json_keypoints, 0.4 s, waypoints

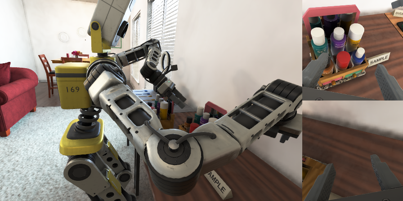R 550 -378 237, 58 34 -74, 50 -86 0, 60. L 373 -117 260, 67 -41 -61, -52 -85 1, 80. Base. Camera 63 -665 473, 27 91 -33, 96 -27 5
{"right": {"points": [481.3, -418.8, 325.9, 530.4, -343.6, 236.8, 570.6, -412.9, 236.5]}, "left": {"points": [292.4, -67.1, 333.9, 347.2, -159.3, 260.6, 398.9, -74.2, 260.0]}, "base": [0.0, 0.0, 0.000]}

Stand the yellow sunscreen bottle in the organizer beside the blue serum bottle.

{"right": {"points": [481.3, -418.8, 325.9, 530.4, -343.7, 236.7, 570.7, -413.0, 236.5]}, "left": {"points": [289.8, -66.1, 334.1, 344.9, -157.8, 260.4, 396.4, -72.6, 260.2]}}
